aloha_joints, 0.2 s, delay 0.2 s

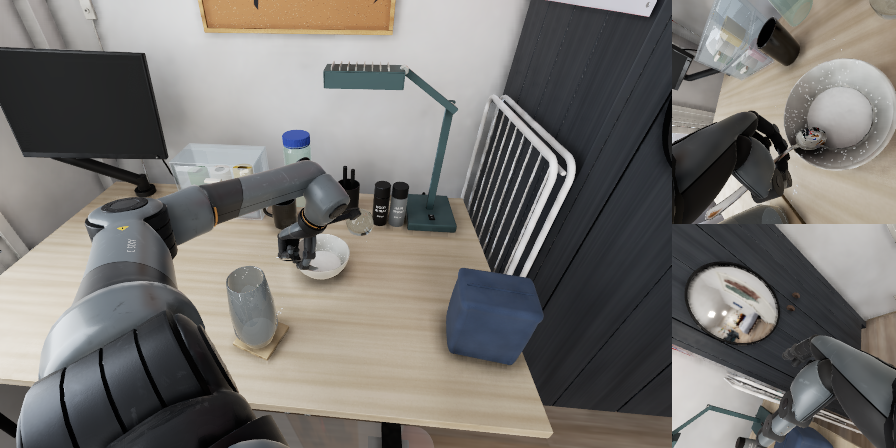R joints 20 48 -10 120 -131 42 -70, 578 -63 371, 37 93 -7, 89 -38 -24, 96, tips 17 -13 122, 29 106 124, 6 107 125, -18 107 121. L joints 6 79 -13 81 -125 97 -99, 400 567 82, -31 -22 -92, 6 -97 22, 0, tips 17 -40 107, 24 -51 109, 6 -44 69, -13 -41 61. Torso joints 620. Camera 106 67 650, 51 61 -60, 77 -64 0
[0.110, 1.385, -0.222, 1.405, -2.184, 1.695, -1.736, 0.00, 0.017, -0.040, 0.107, 0.024, -0.051, 0.109, 0.006, -0.044, 0.069, -0.013, -0.041, 0.061, 0.353, 0.844, -0.175, 2.102, -2.291, 0.726, -1.230, 1.00, 0.017, -0.013, 0.122, 0.029, 0.106, 0.124, 0.006, 0.107, 0.125, -0.018, 0.107, 0.121, 0.620]

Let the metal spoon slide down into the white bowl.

[0.153, 1.364, -0.255, 1.374, -2.198, 1.731, -1.762, 0.00, 0.017, -0.042, 0.106, 0.024, -0.048, 0.108, 0.006, -0.044, 0.069, -0.013, -0.041, 0.062, 0.354, 0.843, -0.176, 2.101, -2.290, 0.725, -1.231, 1.00, 0.017, -0.013, 0.122, 0.029, 0.106, 0.124, 0.006, 0.107, 0.125, -0.018, 0.107, 0.121, 0.620]
